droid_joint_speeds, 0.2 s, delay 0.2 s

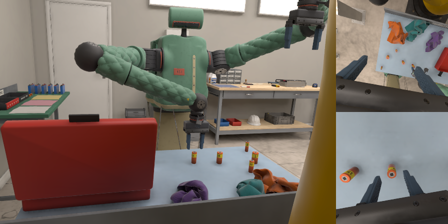R joints 94 35 -116 125 78 -69 92, 569 -63 86, 1 0 -100, -1 -100 0, 52. L joints 122 42 -103 91 113 -98 48, 806 237 552, 0 0 -100, 0 -100 0, 110. Torso joints 756. Base. Camera 1623 -450 504, -95 23 -22, 22 97 4

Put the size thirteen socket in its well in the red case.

[-0.11, -0.02, -0.04, -0.05, -0.12, 0.04, 0.02, 0.53, 0.00, 0.00, 0.00, 0.00, 0.00, 0.00, 0.00, 0.00, 0.000, 0.000, 0.000, 0.00]
